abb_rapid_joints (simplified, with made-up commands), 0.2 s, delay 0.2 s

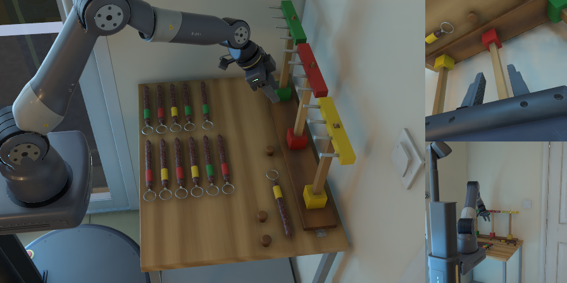R joints -19 46 67 -24 40 45, 691 160 220, 54 -9 -84, 17 98 1, 40. Torso joints 536. Base. Camera 412 -746 1078, 8 65 -75, 99 -11 1
MoveAbsJ [-19.4,46.1,66.7,-24.4,39.9,44.6], v10, fine, tool0;
g_MoveTo 39.9;
Set_torso [536.0];
Set_base [0.0,0.0,0.0];

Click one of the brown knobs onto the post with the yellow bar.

MoveAbsJ [-16.2,53.8,69.7,-28.3,31.8,50.4], v300, fine, tool0;
